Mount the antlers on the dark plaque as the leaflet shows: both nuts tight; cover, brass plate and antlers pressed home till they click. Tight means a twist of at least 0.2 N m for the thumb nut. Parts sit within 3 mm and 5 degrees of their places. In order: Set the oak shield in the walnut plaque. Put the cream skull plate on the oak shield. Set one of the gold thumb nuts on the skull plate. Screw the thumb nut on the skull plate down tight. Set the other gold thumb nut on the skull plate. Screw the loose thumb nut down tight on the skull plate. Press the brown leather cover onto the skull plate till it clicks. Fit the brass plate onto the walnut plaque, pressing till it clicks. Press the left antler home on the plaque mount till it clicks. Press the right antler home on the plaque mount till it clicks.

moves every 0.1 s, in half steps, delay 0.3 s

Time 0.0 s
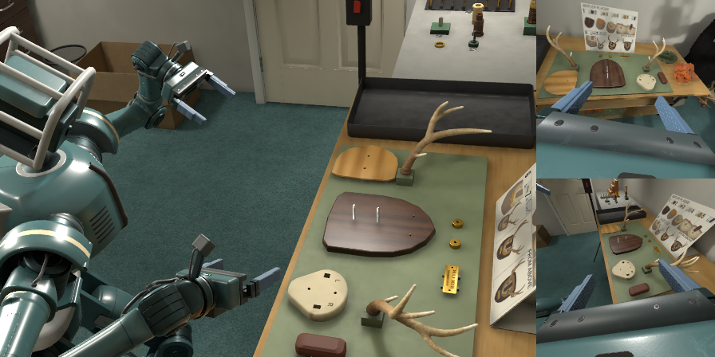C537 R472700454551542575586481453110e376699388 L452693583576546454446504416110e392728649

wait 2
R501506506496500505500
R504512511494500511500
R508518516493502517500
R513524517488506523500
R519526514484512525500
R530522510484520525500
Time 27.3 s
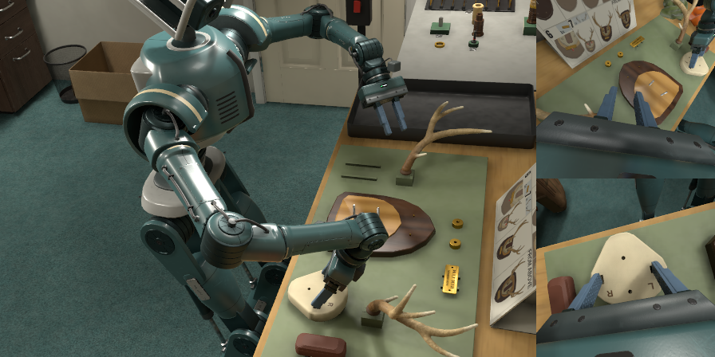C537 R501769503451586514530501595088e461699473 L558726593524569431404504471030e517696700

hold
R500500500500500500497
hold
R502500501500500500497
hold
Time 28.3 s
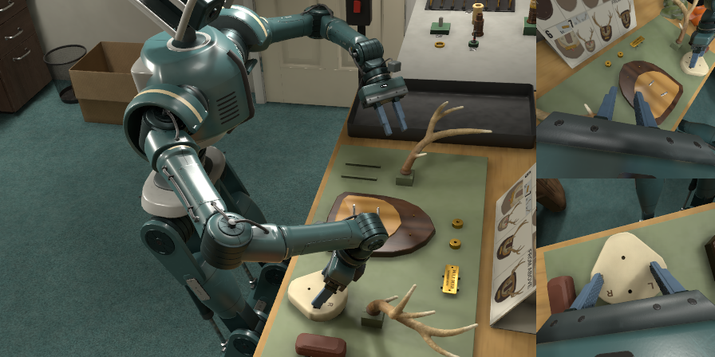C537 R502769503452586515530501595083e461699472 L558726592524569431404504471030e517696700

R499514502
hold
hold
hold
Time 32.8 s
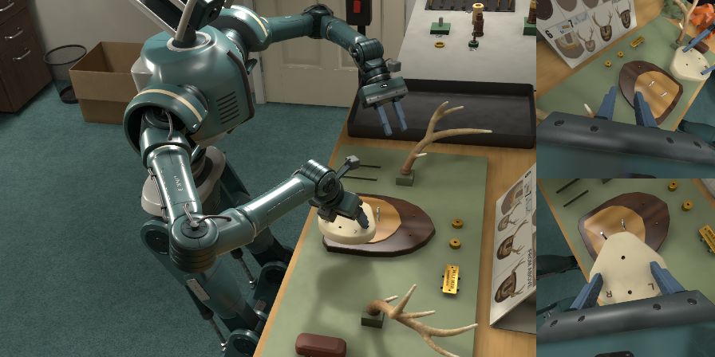C537 R521746536531587539579500439083e447693466 L558727593524569431404504471030e517696700

R515498526500538500500
R514500528502538501500
R515500526500538500500
R515500526500538500500
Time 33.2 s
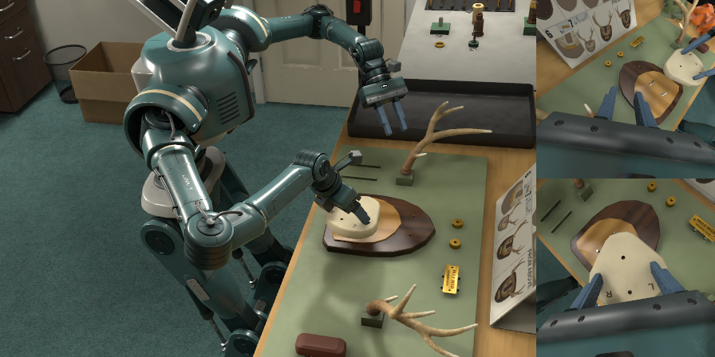C537 R524746542540587529560500420083e454694468 L558727593524569431404504471030e518696700

R514498528501538498500
R514498528501538498500
R514498528500536500500
R515500526500536500500
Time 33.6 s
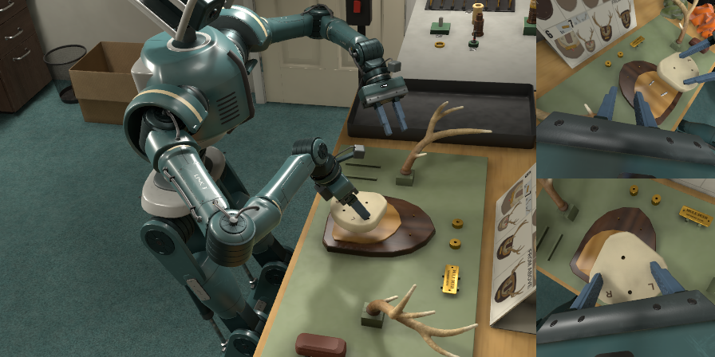C537 R527747547545587519539499408083e463698473 L558726593524569431404504471030e518696700

R515500526500538500500
R516500529500538500500
R517500527500536500500
R515500526501534498500
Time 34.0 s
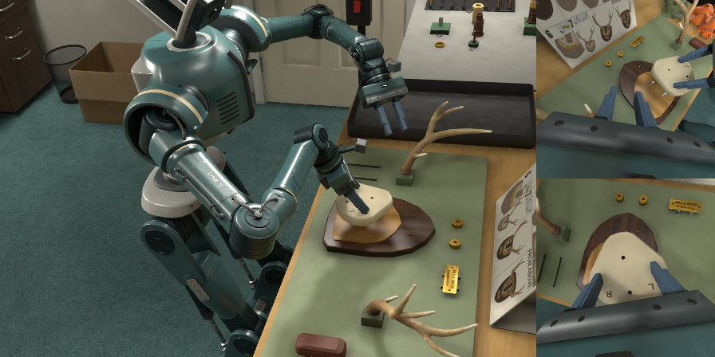C537 R531747553549587504509499400083e473702481 L558727593524569431404504471030e518696700

R513502522501532498500
R510506520500526500500
R506516512500516500500e515506526
R502522507500508500500
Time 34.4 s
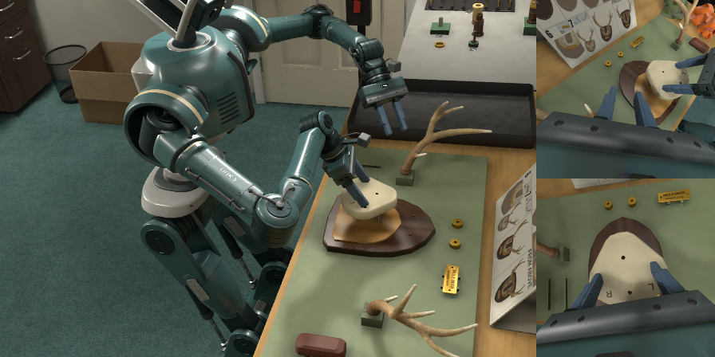C537 R535747559549587491482499402083e482706493 L558727593524569431404504471030e518696700

R502516501
hold
hold
hold
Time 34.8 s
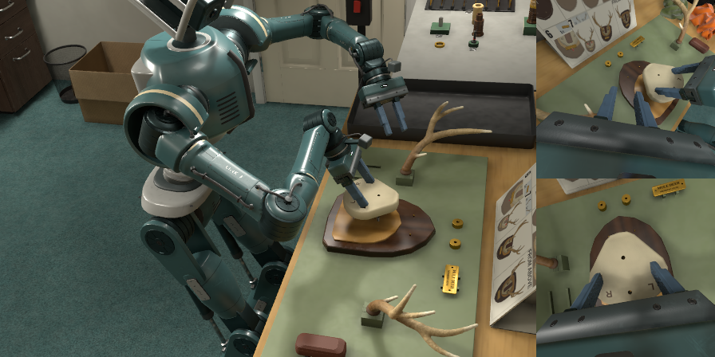C537 R536751561547587485471499404083e486708499 L558727592524569431404504471030e518696700

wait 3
R500502500
R499506502
R497510500
R499510502
R500510500
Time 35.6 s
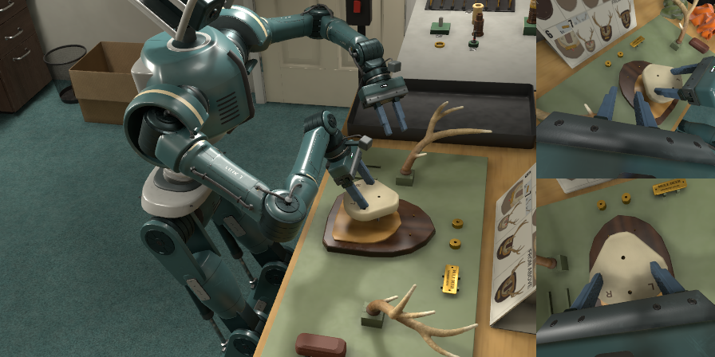C537 R536751561547587485472499404083e486708499 L558727593524569431404504471030e517696700

R500510500
R498510499
R498510499
R499510502
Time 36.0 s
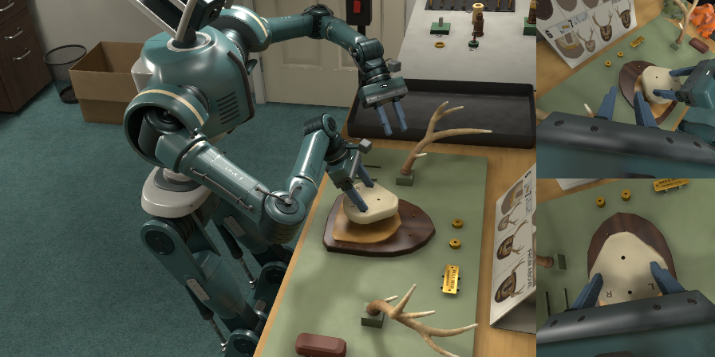C537 R536754561547587485472499404083e486709499 L558727593524569431404504471030e517696700

R499512502
R500512500
R500510500
R500508500
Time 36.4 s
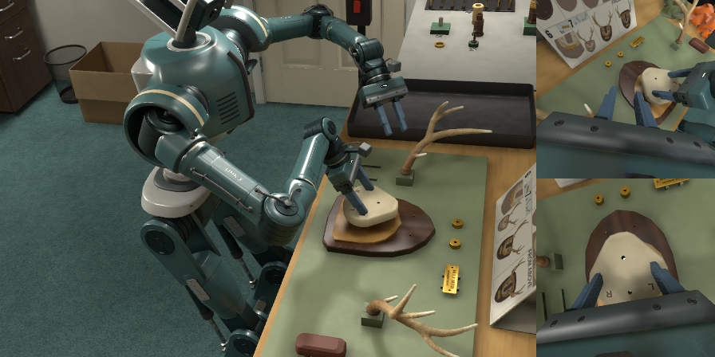C537 R536756561547587485471499404083e485711499 L558727593524569431404504471030e517696700

R500510500
R500510500
R500510500
R500510500
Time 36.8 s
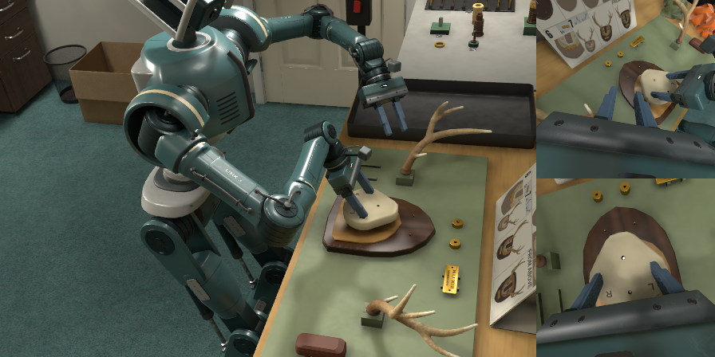C537 R536758561547587485472499404083e484712499 L558727593524569431404504471030e517696700

R500512500
R500512500
R498510499
R500510500
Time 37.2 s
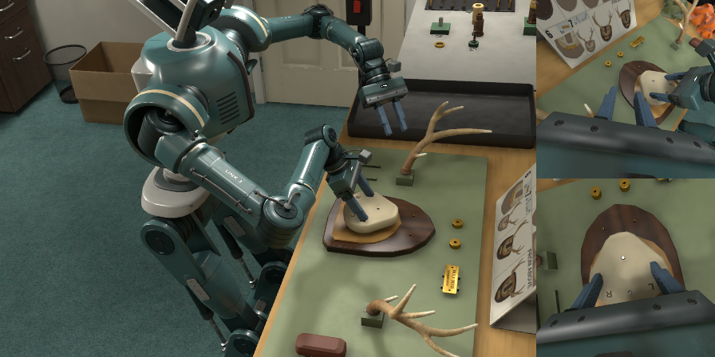C537 R536761561547587485472499404083e484713499 L558727593524569431404504471030e518696700

R500508500
R499504502
hold
hold
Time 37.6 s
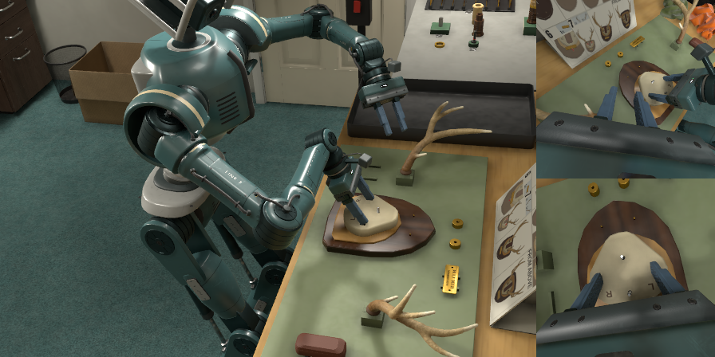C537 R536763561547587485472499404083e483714499 L558726593524569431404504471030e518696700

R500500500
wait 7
R498502499500500500510 L512512487502490501514
R500502497500500500503 L527526470500478503500
R498486489500498500500 L543544452502466504500
R499468477500492497500 L554556443504456505500
R500466440502476491500 L562562434502450507500
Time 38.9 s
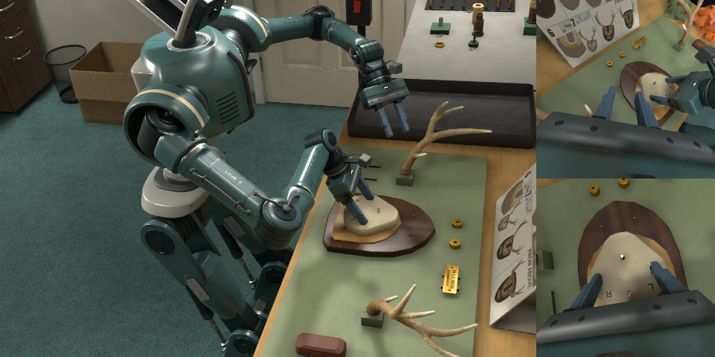C537 R536763561548587485472499404085e483714499 L559727592525569432405504469034e518696699

R497478406502460487500 L564564430502446507500
R496488385502452484500 L565566429505444506500
R495490382502450484500 L564568430505446506500
R492494382502450484500e367436411 L563568432504446505500
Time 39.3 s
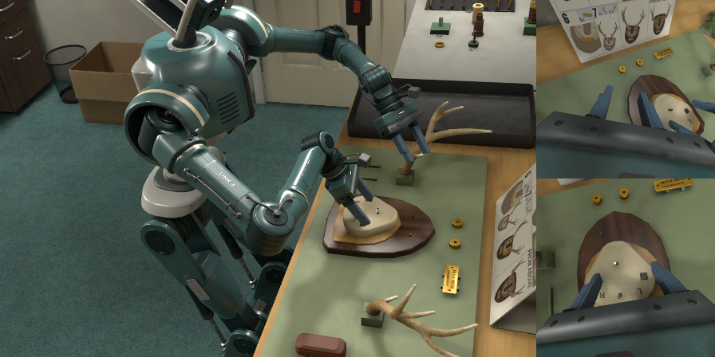C537 R535758553552585492483501401086e479710492 L572740578543572445421500439044e526705683

R492494387502450484500 L558566436504448505500
R495494399502456484500 L548560446504456505500
R495494416502464487500 L537554457502466504500e495496402
R496494438502472491500 L522548477502480501500e500488440
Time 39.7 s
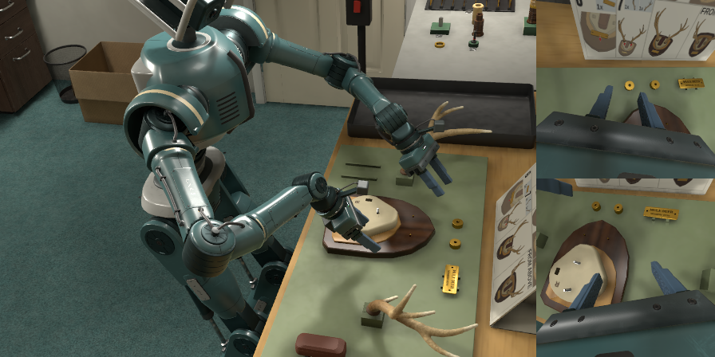C537 R533757528561578514520502402086e453699469 L585754563557576467450499413044e530714656

R499494457500480493500 L510538493500492500500e502488474
R500498480 L503524500e501494496
R499500494500496497500
hold
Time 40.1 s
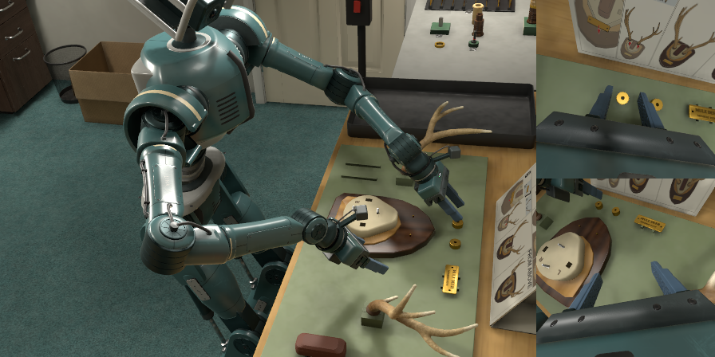C537 R532755511562572530543501410086e436690463 L592765555560577480469500405044e529715635

hold
hold
hold
R500500500
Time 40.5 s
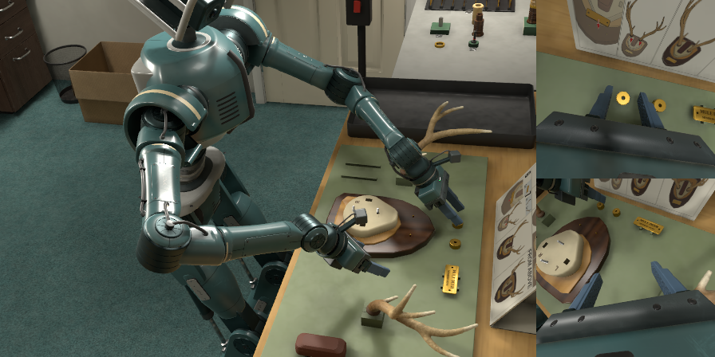C537 R532755509562571532545500411086e435689463 L592767555560577480470499405044e530714634

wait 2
L500512503
L500522503e500500497
L499526502e502496494
L500518500e504494495
L500512500
hold
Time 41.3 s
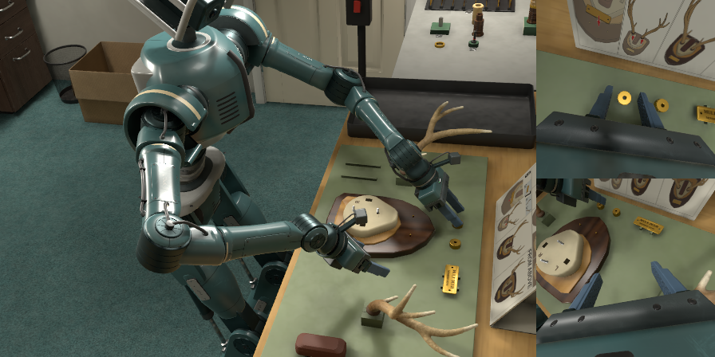C537 R532755509562571532545500411086e435688463 L592769556560578480469499405044e529714634

hold
hold
L500500500501500498460
L500500500501500498460
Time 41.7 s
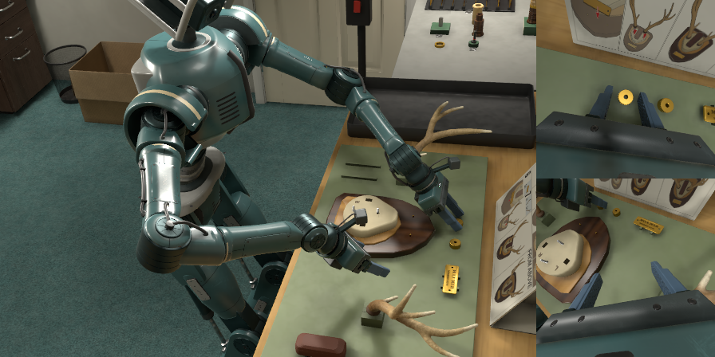C537 R532755510562571532545500411086e435689463 L592772556560577480469499405044e530714634

L500500500500500500460
hold
hold
L500500500
L500490500
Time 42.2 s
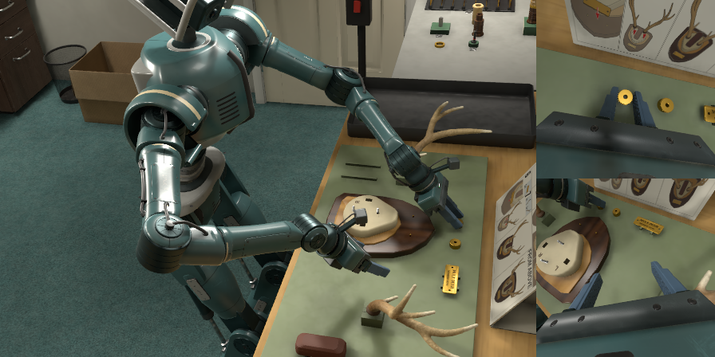C537 R532755509562571532545500411086e435689463 L592772556561577480469500405025e530714634

L498474499
L483458500
L453452503
L428454504500498500500
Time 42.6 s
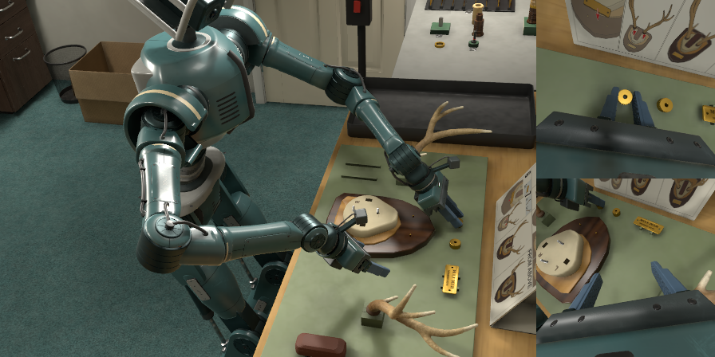C537 R532755509562571532545500411086e435689463 L592771556560577480469500405024e530714634

L409458505
L398464504502498501500
L395466504502498501500
L396468503
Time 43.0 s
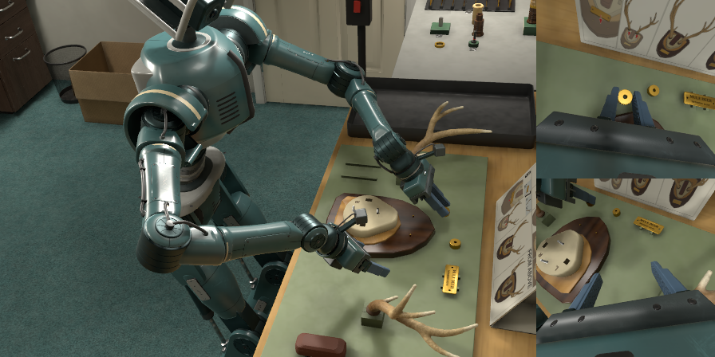C537 R532755510562571532546500411086e435689463 L581761556561577481470499405024e532712639

L400470503e504490498
L410476503e513468490
L423482503e515462484
L442494502e509478484
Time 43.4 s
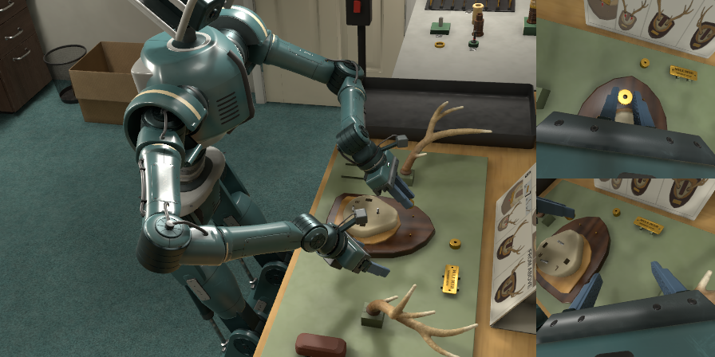C537 R532755509562571532545500411086e435689463 L559754557560577481471500404024e531713643

L464510501e503492490
L484516501e499498494
L494510501e500498497
hold
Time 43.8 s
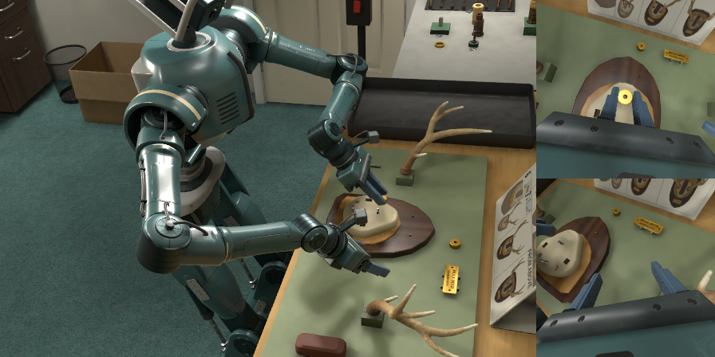C537 R532755510562571532545500411086e435689463 L544751558560578482471500404024e534707640

hold
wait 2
L501500498500498500500
hold
L500500500
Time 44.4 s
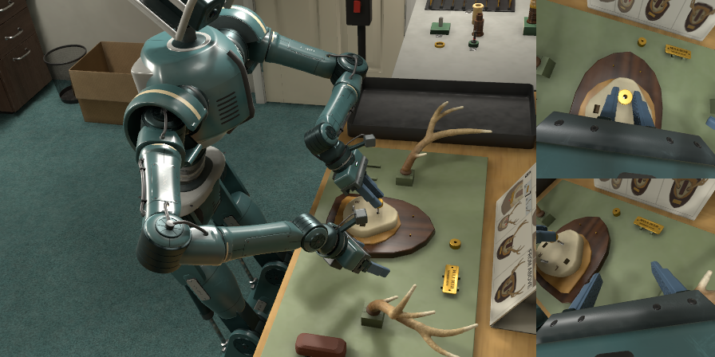C537 R532755509562571532545500411086e435688463 L543753558560578482471500404024e534707639

hold
hold
L500502500
L500506500
L500510500497500500500
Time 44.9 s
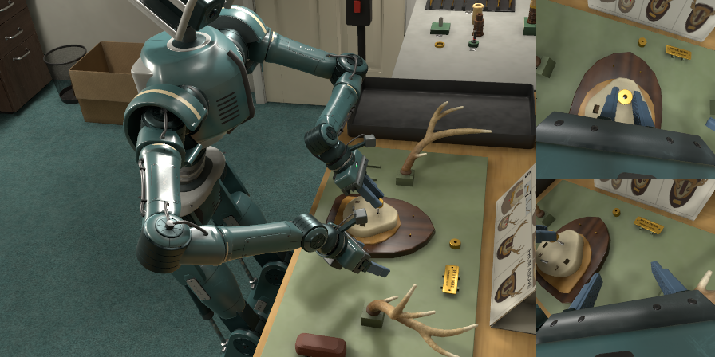C537 R532755510562571532545500411086e435688463 L543753558560578482472500404024e534707639

L500512500
L499512502
L500512500
L500512500
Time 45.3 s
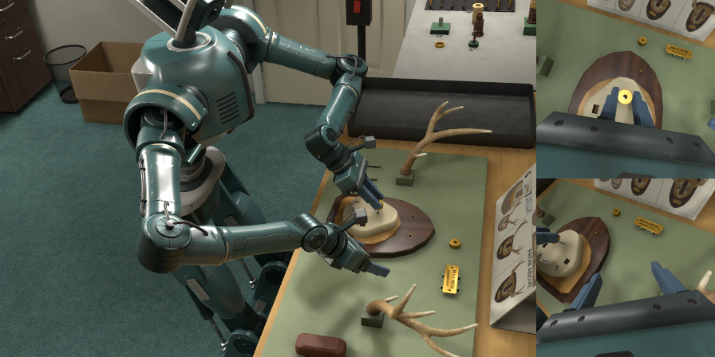C537 R532755509562571532545500411086e435688463 L543755558560578481472499404024e533708639

L500512500
L500512500
L500512500
L500510500
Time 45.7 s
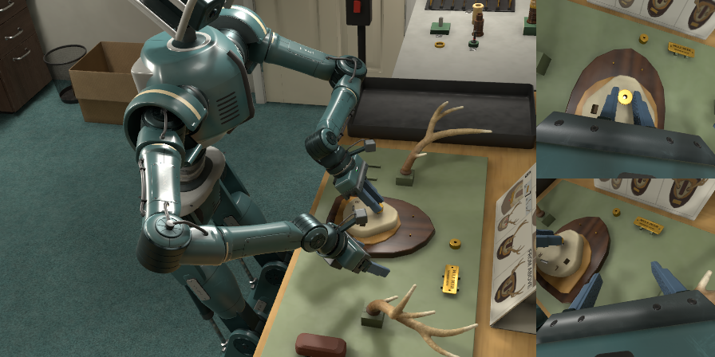C537 R532755509562571532545500411086e435688463 L543757558560578481472499404024e533709640

L500500500
hold
hold
hold
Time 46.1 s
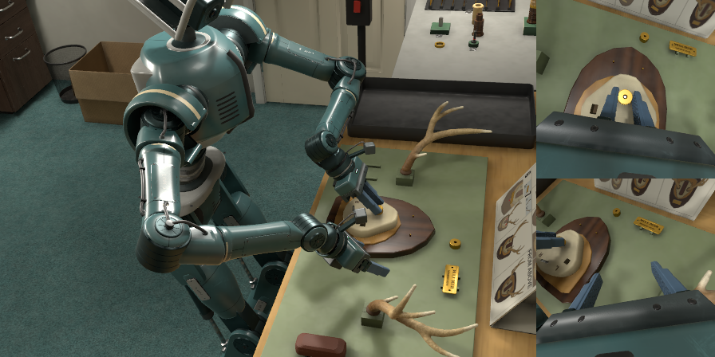C537 R532755510562571532545500411086e435688463 L543758558560577481472499404024e533710640

hold
hold
L500500500499500502510
L500500500499500502509
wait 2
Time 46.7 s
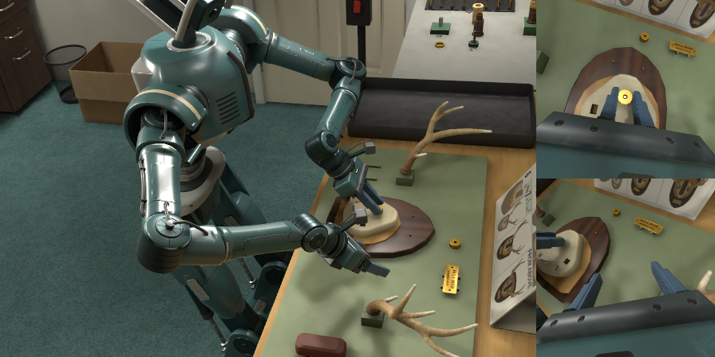C537 R532755510562571532545500411086e435688463 L543758558560578481472499404024e533710640

L500500500502500504500
L500502500505500516500
L500504500509500529500
L499504502510500537500
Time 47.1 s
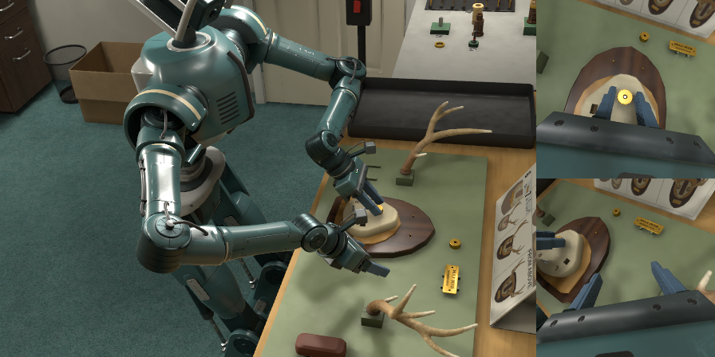C537 R532755510562571532545500411086e435688463 L543758558560578481472498404033e533710640

L497504500510502537500
L497502500510502537500
L497502500511500536500
L497500500511500536500
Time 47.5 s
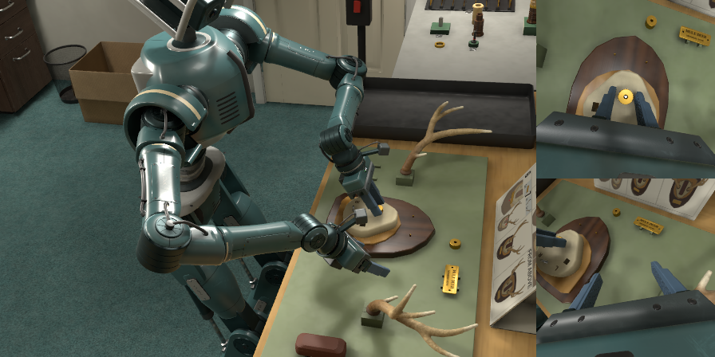C537 R532755509562571532545500411086e435688463 L543759558541590487472499404033e533709640

L497500500511500536500
L496500502509500534500
L497500500507500530500
L497500500504500518500
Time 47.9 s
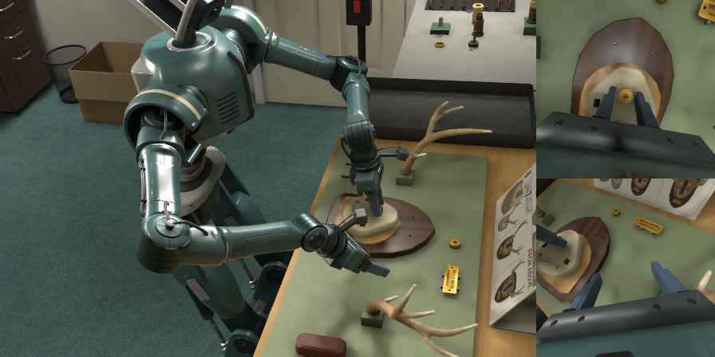C537 R532755509562571532545500411086e435688463 L543759559520598493472499404033e533707637

hold
hold
L500500500498546499467
L500500500498592499500
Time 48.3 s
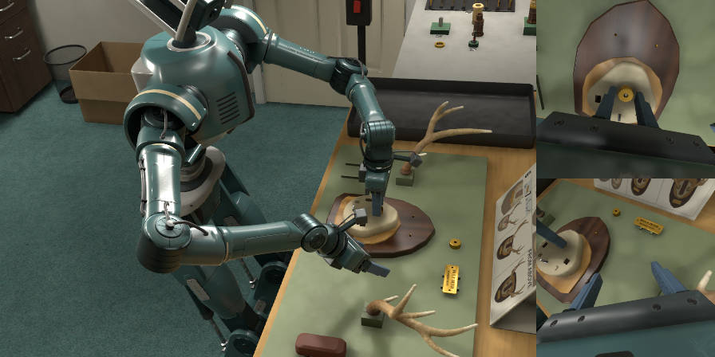C537 R532755509562571532545500411086e435688463 L542759559499600499472499404033e533707634

L502500501498612499500
L502500501498612499500
L501500498498612499500
L501500498497612500500
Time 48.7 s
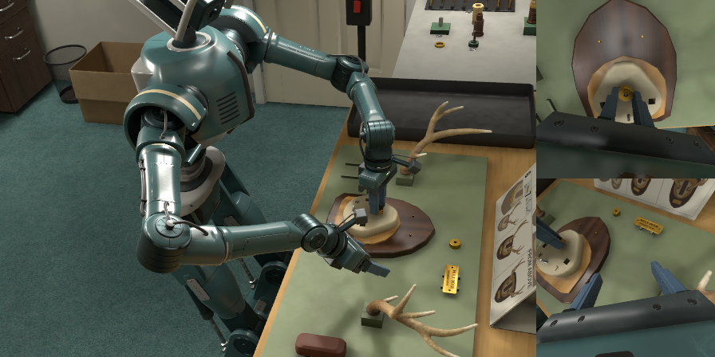C537 R532755510562571532545500411086e435688463 L542759559499600499435499424023e533705634

L501500498497612500500
L500500500497614500500
L500500500497614500500
L498500499496614499500
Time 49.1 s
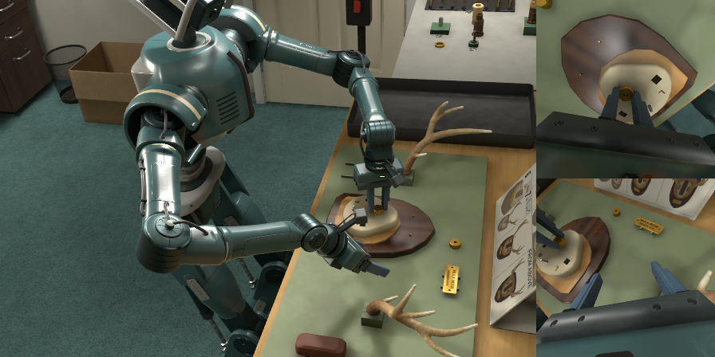C537 R532755510562571532545500411086e435688463 L542759559499600499400499496023e535702634

L498500499496612499500
L498500499498614499500
L498500499498614499500
L498500499497614500500
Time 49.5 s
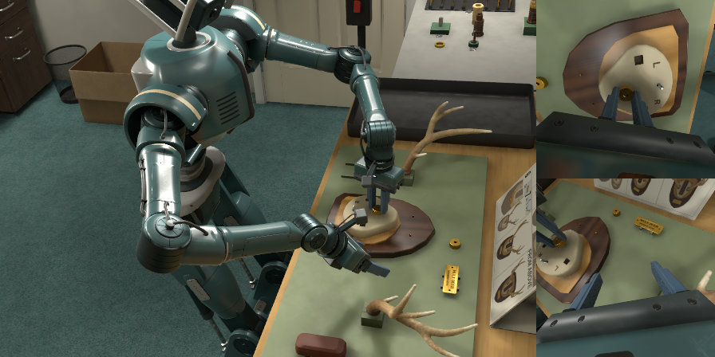C537 R532755509562571532545500411086e435688463 L542759559499600499429500571023e535699634

L497500500497612500500
L497500500496612499500
L497500500496614499500
L497500500497614500500
